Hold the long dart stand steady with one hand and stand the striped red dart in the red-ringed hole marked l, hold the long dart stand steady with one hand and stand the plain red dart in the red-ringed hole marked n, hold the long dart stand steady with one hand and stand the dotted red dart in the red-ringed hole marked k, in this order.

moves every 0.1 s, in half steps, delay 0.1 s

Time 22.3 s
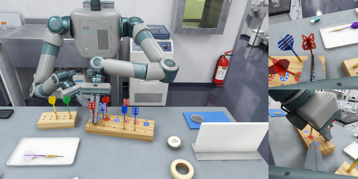C532 R459640422573536442438500422000e354663503 L462638402500571429400500501006e546599459

L500464500
L499452502
L501452514
L501460535
L509472562500502500500e516470500
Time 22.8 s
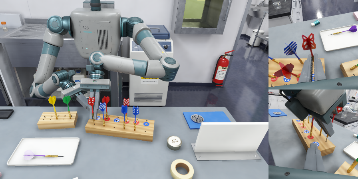C532 R459640422573536442438500422000e354663503 L462632402499571429400500501006e545596458

L521482587500504500500e529462505
L544488595500508500500e560464519
L568494588500512500500e588478539
L595498564503516499500
L615500536503520499500
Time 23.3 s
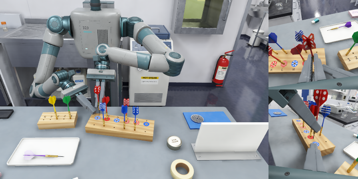C532 R459640422573536442438500422000e354663503 L467628418496570429400500505006e553590460

L627500510503522499500
L632502493500524500500
L630500476500522500500
L627500465500520500500
L610502453500516500500
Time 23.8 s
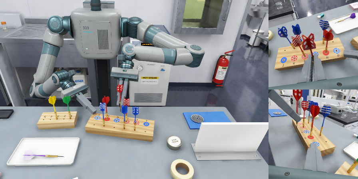C532 R459640422573536442438500422000e354663503 L492628421486571431402501520006e584587483

L585504446499512502500
L551506444499508502500
L522506448
L503506461
L495502479498500499500
